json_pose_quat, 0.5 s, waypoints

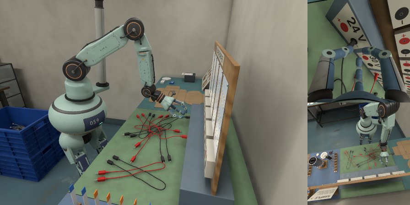R 477 322 75, 81 28 -52, 52 -74 42, 27, tips 0 -24 146, 15 9 145, -19 12 146. Base. Camera 860 -543 556, -52 75 -40, 82 57 -1
{"arm": {"position": [0.477, 0.322, 0.075], "rotation": [0.045, 0.794, 0.357, 0.490], "gripper": 0.027, "thumb": [0.000, -0.024, 0.146], "index": [0.015, 0.009, 0.145], "middle": [-0.019, 0.012, 0.146]}, "base": [0.000, 0.000, 0.000]}

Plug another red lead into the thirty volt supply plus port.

{"arm": {"position": [0.448, 0.216, 0.066], "rotation": [0.023, 0.805, 0.407, 0.431], "gripper": 0.011, "thumb": [0.000, -0.013, 0.143], "index": [0.005, 0.004, 0.140], "middle": [-0.006, 0.004, 0.140]}}
